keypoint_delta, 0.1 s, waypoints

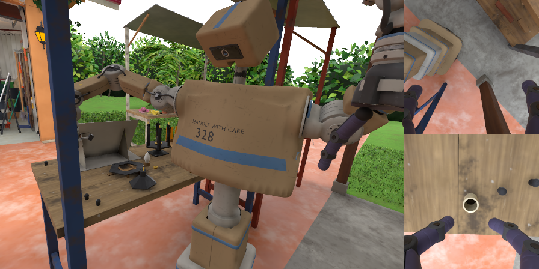R -525 385 772, 1 100 0, 72 0 -70, 45, tips 0 -31 146, 0 30 147. L 224 105 229, 0 100 0, 11 0 -99, 126, tips 0 75 146, 0 -74 147. Base. Camera 515, 2 24 97, 100 -9 0

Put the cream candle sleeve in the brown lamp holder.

R498519499497500505502501496t500500501i500500500 L499500500502501500503500500t500501500 B500500500
